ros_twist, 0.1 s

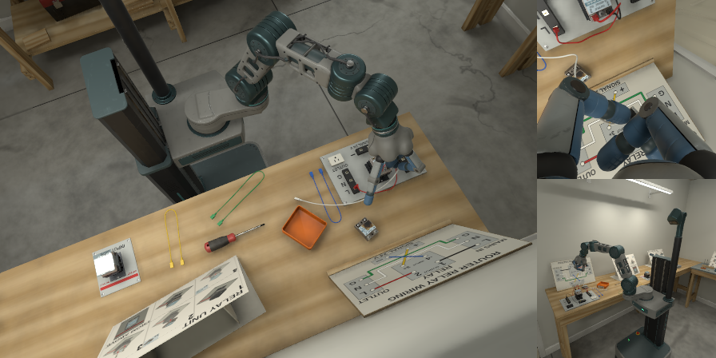R 476 -488 1107, 25 -39 -89, 37 -80 46, 0, tips 0 -7 133, -23 0 98, 0 13 131, -126 0 136. Base. Camera 77 -739 1996, 8 38 -92, 93 -37 -7

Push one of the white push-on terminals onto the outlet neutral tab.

twist: {linear: {x: 0.000, y: 0.000, z: 0.000}, angular: {x: 0.00, y: 0.00, z: 0.00}}
gripper: {position: 0.000}
thumb: {thumb_x: 0.000, thumb_y: 0.000, thumb_z: 0.000}
index: {index_x: 0.000, index_y: 0.000, index_z: 0.000}
middle: {middle_x: 0.000, middle_y: 0.000, middle_z: 0.000}
ring: {ring_x: 0.000, ring_y: 0.000, ring_z: 0.000}
cmd_vel: {linear: {x: 0.000, y: 0.000}, angular: {z: 0.00}}
